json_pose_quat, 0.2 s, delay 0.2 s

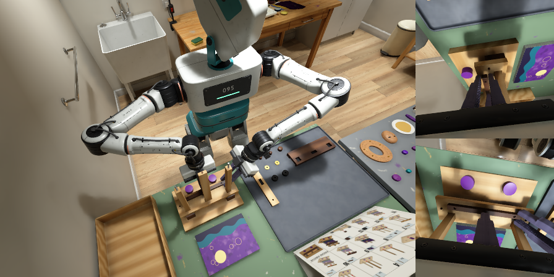R 399 -213 111, 26 2 -97, -7 100 0, 0. L 387 -115 97, 4 -60 -80, 100 7 0, 20. Base. Camera 714 -244 906, -57 14 -81, 34 94 -8
{"right": {"position": [0.399, -0.213, 0.111], "rotation": [0.131, -0.033, 0.991, 0.006], "gripper": 0.000}, "left": {"position": [0.387, -0.115, 0.097], "rotation": [0.230, 0.649, 0.693, -0.215], "gripper": 0.020}, "base": [0.000, 0.000, 0.000]}

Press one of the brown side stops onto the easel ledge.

{"right": {"position": [0.357, -0.196, 0.146], "rotation": [0.120, -0.069, 0.990, 0.007]}, "left": {"position": [0.381, -0.075, 0.135], "rotation": [0.227, 0.652, 0.694, -0.205]}}
